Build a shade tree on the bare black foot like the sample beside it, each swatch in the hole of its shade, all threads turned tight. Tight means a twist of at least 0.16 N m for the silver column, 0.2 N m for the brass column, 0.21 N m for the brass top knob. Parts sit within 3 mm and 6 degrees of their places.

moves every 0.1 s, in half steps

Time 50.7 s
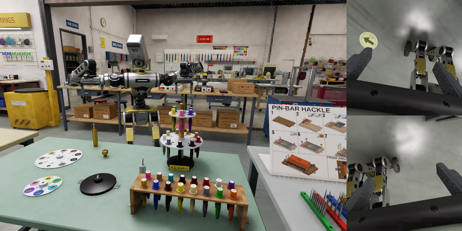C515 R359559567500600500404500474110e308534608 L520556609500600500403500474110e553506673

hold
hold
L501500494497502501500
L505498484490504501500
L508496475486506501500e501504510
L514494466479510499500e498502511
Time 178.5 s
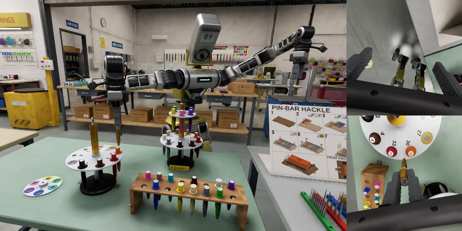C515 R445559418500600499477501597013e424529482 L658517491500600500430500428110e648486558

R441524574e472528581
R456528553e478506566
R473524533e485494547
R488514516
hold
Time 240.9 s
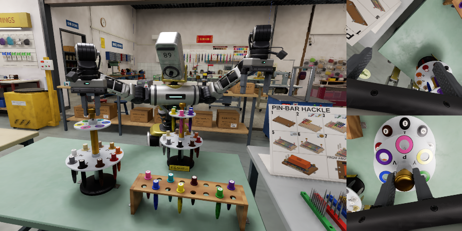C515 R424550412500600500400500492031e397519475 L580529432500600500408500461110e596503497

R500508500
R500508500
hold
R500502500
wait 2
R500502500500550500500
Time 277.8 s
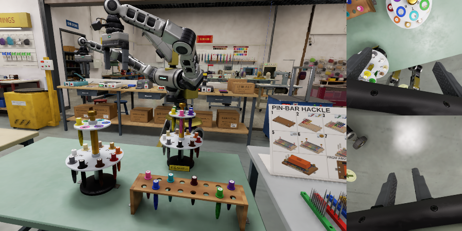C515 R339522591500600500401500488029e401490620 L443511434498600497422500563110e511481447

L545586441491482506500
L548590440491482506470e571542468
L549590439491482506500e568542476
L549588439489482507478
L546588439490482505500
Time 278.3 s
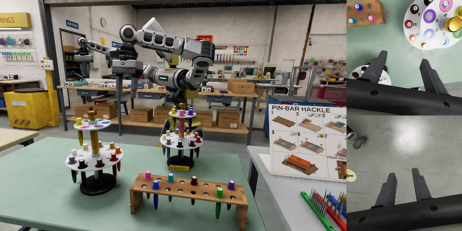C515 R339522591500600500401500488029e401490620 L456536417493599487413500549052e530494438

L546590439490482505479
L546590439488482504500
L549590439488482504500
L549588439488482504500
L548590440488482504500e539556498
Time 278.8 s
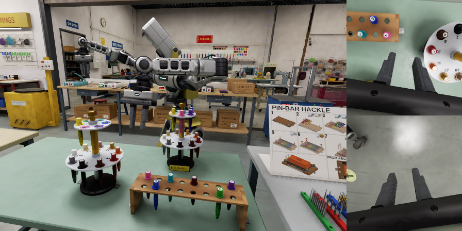C515 R339522591500600500401500488029e401490620 L469561400491596475406500533031e542507436

L547590442489482503500e529550499
L543592444489482503497
L530584462492488502500
L516574482
L504562493497498501500
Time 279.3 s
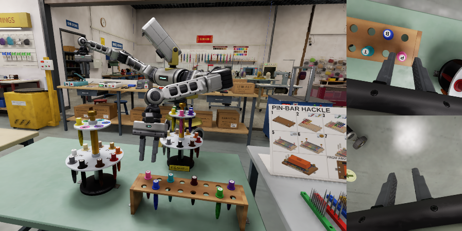C515 R339522591500600500401500488029e401490620 L478585388493594467402500521030e546517435

L500554500
L500548500
L500542500
L499528502
L499512502
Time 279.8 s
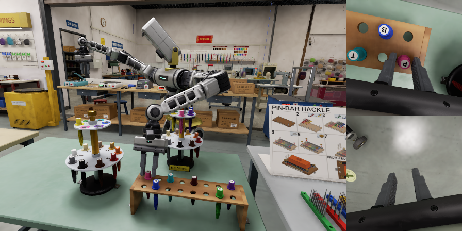C515 R339522591500600500401500488029e401490620 L478597388493594466402500520028e543519434

hold
hold
L500498500500500500484
hold
hold
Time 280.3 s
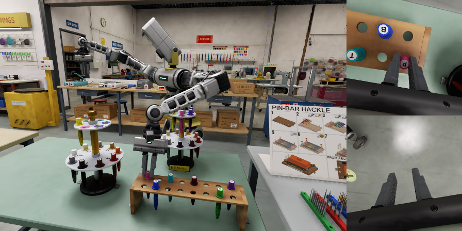C515 R339522591500600500401500488029e401490620 L478597388493594466402500520016e543519434

hold
L500492500
L500468500
L500440500
L498410499
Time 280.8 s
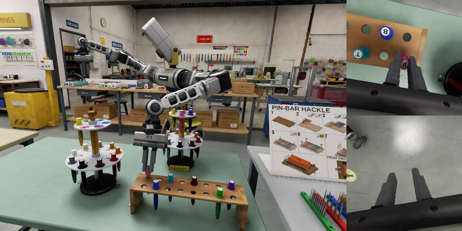C515 R339522591500600500401500488029e401490620 L478590388493594466402500520013e545518435

L497390501
L489382503
L475386506
L452396510
L431406514
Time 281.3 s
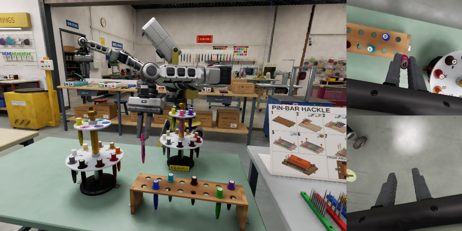C515 R339522591500600500401500488029e401490620 L473560389493594466402500521013e543512435

L421412518
L419414518
R500500500 L416416519e415448509
L413420520e410448518
L408430521
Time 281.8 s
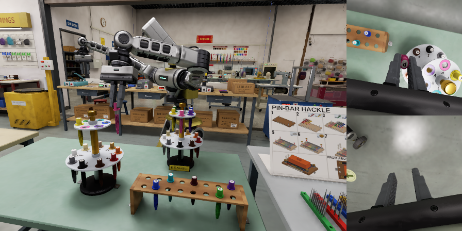C515 R339522591500600500401500488029e401490620 L450536395493594466402500520013e520498437

L402450522
L399478523
L405500522
L425508515
L452508510
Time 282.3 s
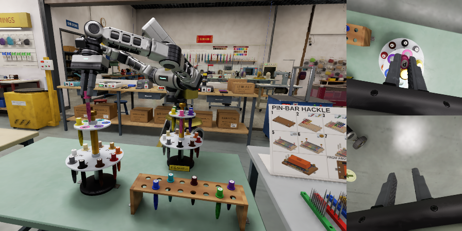C515 R339522591500600500401500488029e401490620 L425530401493594466402500520013e493495446

L479504504
hold
hold
L500500500
L500504500
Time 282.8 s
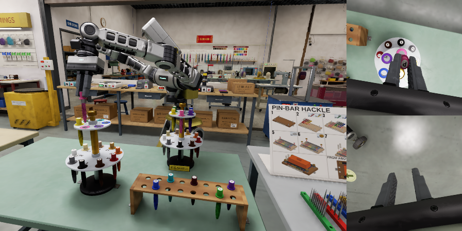C515 R339522591500600500401500488029e401490620 L422531401493594466402500520013e490496447

L499520497
L499538495
L499550495
L501558498
L501570498
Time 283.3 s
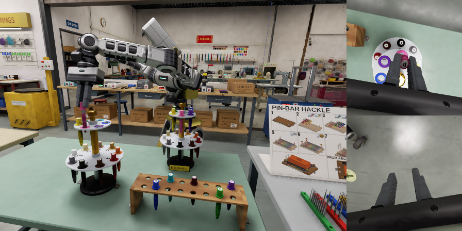C515 R339522591500600500401500488029e401490620 L422541401493594466402500520013e492500444

L501576498502500501500
L500564500
L500544500
L502520501
L503504499
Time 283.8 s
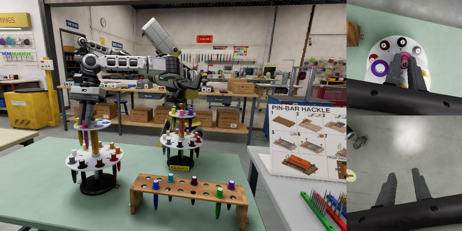C515 R339522591500600500401500488029e401490620 L422556400493594467402500520013e494506441

hold
hold
L500500500500500500516
hold
hold
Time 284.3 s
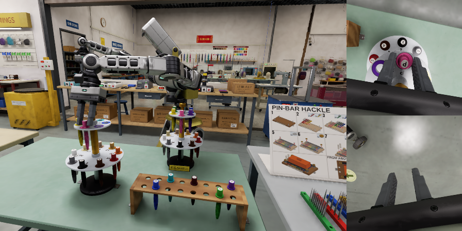C515 R339522591500600500401500488029e401490620 L422556400493594467402500520029e495506441

L500480500
L502452501
L517440499504482500500
L539446493510460499500
L558472489517440499500
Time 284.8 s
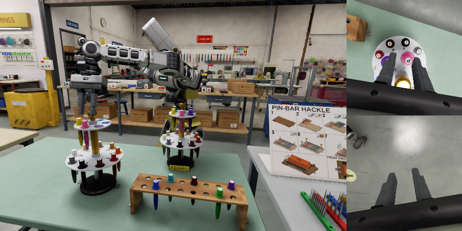C515 R339522591500600500401500488029e401490620 L426545400497595469400499506029e494501443

L574504486521424501500
L582522484522416506500
L584528485523412509500e551508477
L585528486521410512500
L585528486517410515500
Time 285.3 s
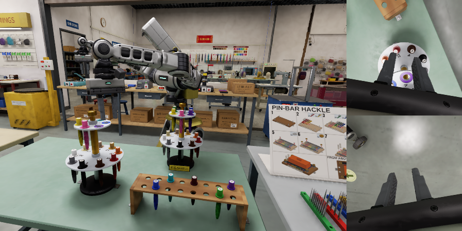C515 R339522591500600500401500488029e401490620 L448549396506600493426500433029e506503438

L587528485512408514500
L589528484505404510500
L592526483501402505500
L595528483500400500500
L595528483500400500500
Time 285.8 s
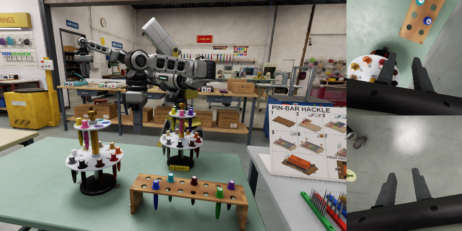C515 R339522591500600500401500488029e401490620 L471556392500600500498500400029e531509434

L593528482500400500500
L593528482500400500500
L595530483501400498500
L595528483501400498500
L593528482500400500500
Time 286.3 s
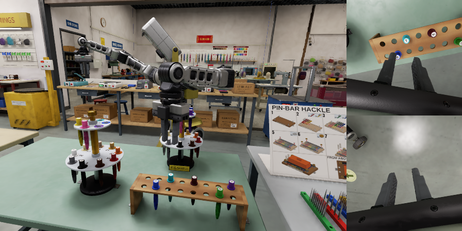C515 R339522591500600500401500488029e401490620 L500565386500600500586500449029e550516437

L592528483504402500500
L592526483513404498500
L588526483519406500500
L582524484521408504500
L583524487521412508500
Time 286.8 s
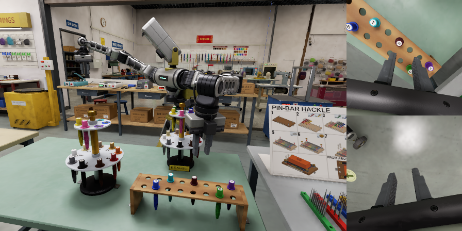C515 R339522591500600500401500488029e401490620 L524572381495599512593500537029e559521440

L581522486519414511500
L578524484517416515500
L575526485513418517500
L559540487508436514500
L538558491504460509500
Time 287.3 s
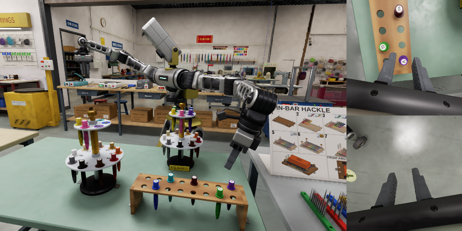C515 R339522591500600500401500488029e401490620 L545580378470595513541500591029e563523442

L518564494502480504500
L505558499
L500552500
L500546500
L500532500
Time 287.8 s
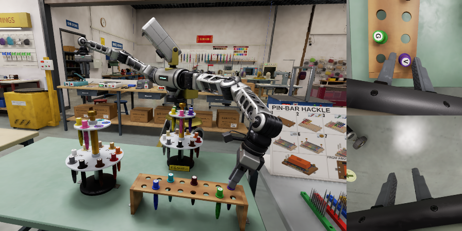C515 R339522591500600500401500488029e401490620 L547595377468594512533500594029e559525440

hold
hold
hold
hold
L500500500500500500483
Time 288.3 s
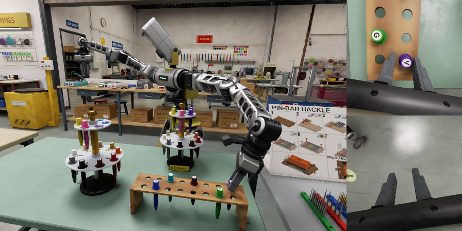C515 R339522591500600500401500488029e401490620 L547597377468594511533500594029e559526440

hold
hold
hold
L498492499
L500466500
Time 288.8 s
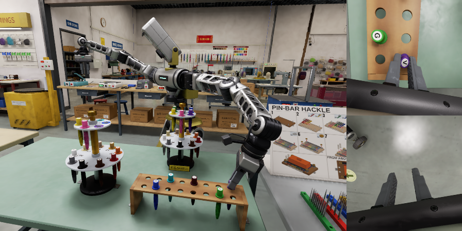C515 R339522591500600500401500488029e401490620 L547596377468594512533500594014e559526440

L500436500
L500406500
L495388501
L478386505
L452398513
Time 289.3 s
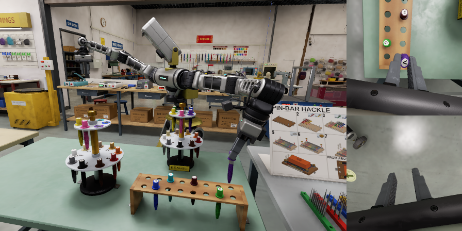C515 R339522591500600500401500488029e401490620 L544568378468594511533500594013e565523443

L418424520
L394448524
L386460526
L383462527
L382464529
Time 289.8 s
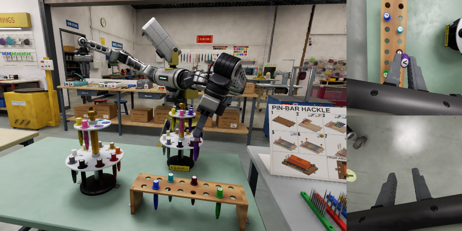C515 R339522591500600500401500488029e401490620 L514554385468594511533500594013e563521442

L383464527
L386464526
L385462528e447474479
L385462528e441466481
L386460526
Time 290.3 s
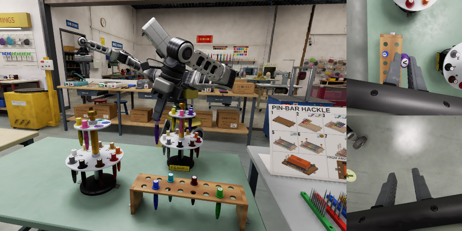C515 R339522591500600500401500488029e401490620 L482544392468594511533500594013e549515436

L386462526
L386464526
L386464526
L386464526
L388468526
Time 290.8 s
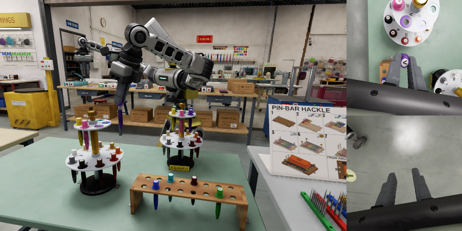C515 R339522591500600500401500488029e401490620 L451534400468594512533500594013e526506434

L399474523
L423482519
L451492512
L476498504
hold
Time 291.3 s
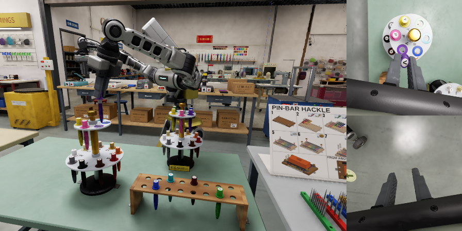C515 R339522591500600500401500488029e401490620 L435531404468594512533500594013e508502437

hold
hold
hold
L488512504
L477526507
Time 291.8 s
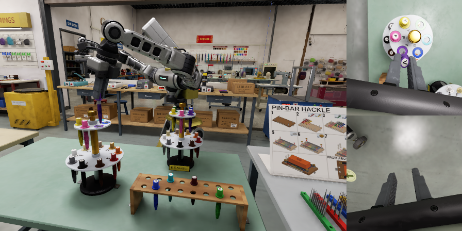C515 R339522591500600500401500488029e401490620 L434533404468594511533500594013e508503437

L481540507
L493552503
L500570500
L500584500
L498576499
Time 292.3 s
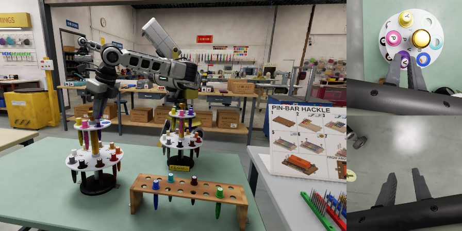C515 R339522591500600500401500488029e401490620 L432548405468594511533500594013e511510435

L500554500
L501528503
L501508503
hold
hold
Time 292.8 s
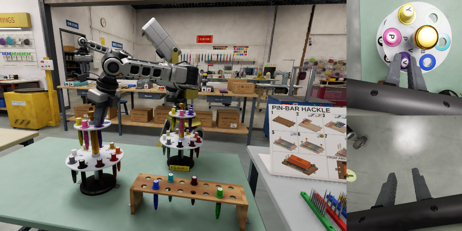C515 R339522591500600500401500488029e401490620 L432556405468594511533500594013e512513434

L500500500500500500516
hold
hold
hold
L502496501
L502472501e501482503
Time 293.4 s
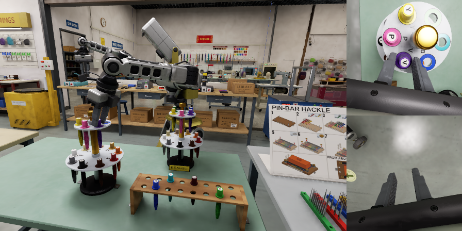C515 R339522591500600500401500488029e401490620 L432556405468594511533500594029e512513434

L504450498500504500500
L514448492498518496500
L530462485496536491500
L548494475492556486500
L562526467488572486500
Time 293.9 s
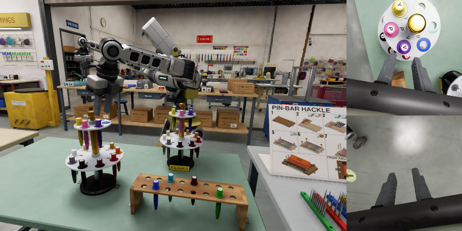C515 R339522591500600500401500488029e401490620 L439546402477596516557500582029e508508436

L570546463483580485500
L572552462481584486500
L572552462479586488500
L573552460479586492500
L574552459480588497500
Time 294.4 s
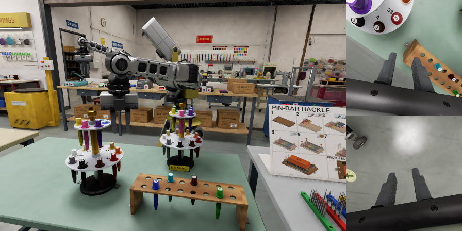C515 R339522591500600500401500488029e401490620 L456558392498600509597500525029e514512434

L575552457486590501500
L575554457493592500500
L577556458497594501500
L577560458499594502500
L573564460500588500500
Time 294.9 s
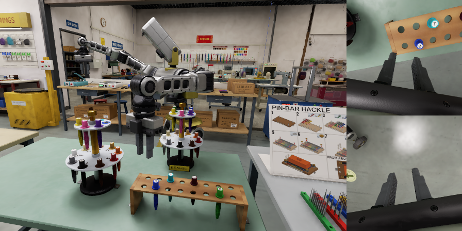C515 R339522591500600500401500488029e401490620 L480575379500600500577500436029e529519432

L549566474500560500500
L521566489500530500500
L507560497
L500554500
L498548499
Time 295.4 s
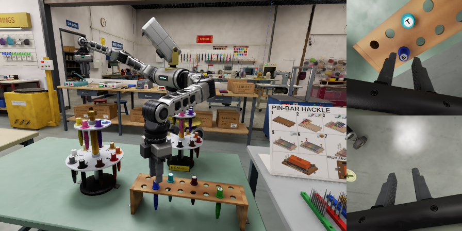C515 R339522591500600500401500488029e401490620 L487591376500600501555500416029e529526432

L498542499e490508501
L500524500
hold
hold
L500500500
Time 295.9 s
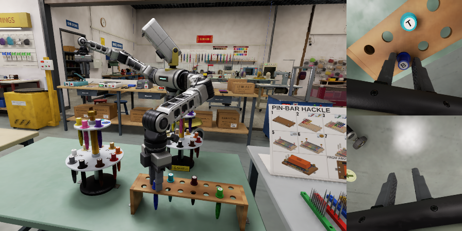C515 R339522591500600500401500488029e401490619 L487598376500600500555500416029e528527432

L500500500500500500483
hold
L500500500
hold
L500496500
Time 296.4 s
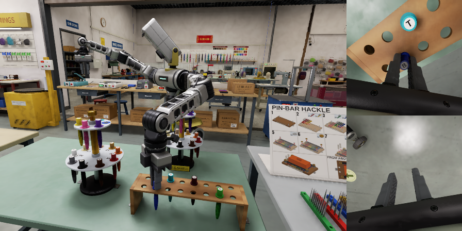C515 R339522591500600500401500488029e401490619 L487598376500600500555500416014e528527432

L499472502
L500444500
L500414500
L499392502
L489384510
